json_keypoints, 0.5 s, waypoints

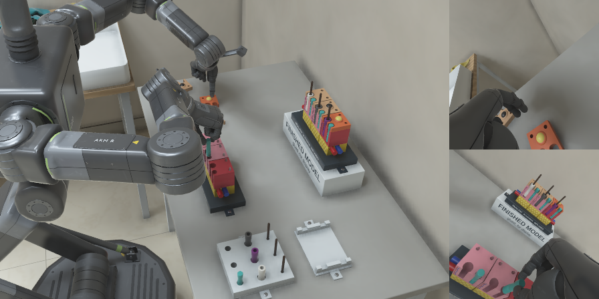R 401 14 172, 2 1 -100, 98 20 2, 1, tips 15 35 124, 16 57 126, 7 45 63, -10 42 56, -22 42 51. L 419 391 74, 0 0 -100, 16 -99 0, 72, tips 15 -3 124, 24 -90 126, 7 -90 125, -10 -40 66, -22 -39 59. Base. Camera 381 -965 1037, 5 73 -68, 100 -7 -1
{"right": {"points": [398.0, 13.2, 292.4, 390.3, 11.9, 172.2, 411.1, 16.3, 172.7], "thumb": [14.8, 34.8, 124.0], "index": [15.9, 57.4, 125.6], "middle": [6.8, 44.8, 62.9], "ring": [-10.0, 42.3, 56.2], "little": [-21.8, 41.9, 50.8]}, "left": {"points": [419.5, 391.4, 194.4, 426.4, 345.1, 74.6, 412.0, 436.4, 74.2], "thumb": [14.6, -2.8, 124.5], "index": [23.6, -90.1, 125.6], "middle": [6.6, -90.3, 125.4], "ring": [-9.7, -40.0, 66.0], "little": [-21.7, -39.5, 59.0]}, "base": [0.0, 0.0, 0.000]}

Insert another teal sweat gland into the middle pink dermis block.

{"right": {"points": [398.1, 13.3, 253.0, 390.9, 12.2, 132.8, 410.5, 16.3, 133.3], "thumb": [16.0, 46.5, 120.3], "index": [17.9, 45.6, 121.6], "middle": [6.8, 44.9, 62.8], "ring": [-10.4, 41.6, 56.8], "little": [-21.5, 41.9, 50.7]}, "left": {"points": [419.5, 390.9, 194.5, 426.3, 344.9, 74.6, 412.0, 436.2, 74.3], "thumb": [14.7, -3.2, 124.5], "index": [23.6, -90.3, 125.6], "middle": [6.6, -90.5, 125.4], "ring": [-9.8, -40.0, 66.1], "little": [-21.3, -39.6, 58.2]}}
